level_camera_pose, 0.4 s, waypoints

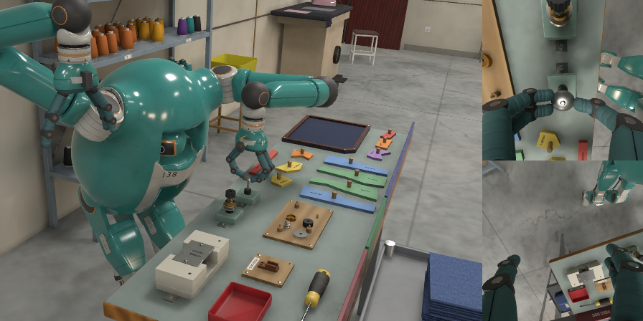R -307 369 981, 0 100 0, 65 0 76, 126, tips 0 -75 146, 12 74 147, -12 74 147. L 55 582 1259, -1 100 -1, -88 0 47, 25, tips 0 23 130, 12 -19 131, -12 -20 131. Base. Camera 1495, 2 39 92, 100 -6 0
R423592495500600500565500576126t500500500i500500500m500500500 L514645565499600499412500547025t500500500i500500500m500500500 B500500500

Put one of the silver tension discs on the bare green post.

L514648565499600499412500547011t500494497i500505498m500506497
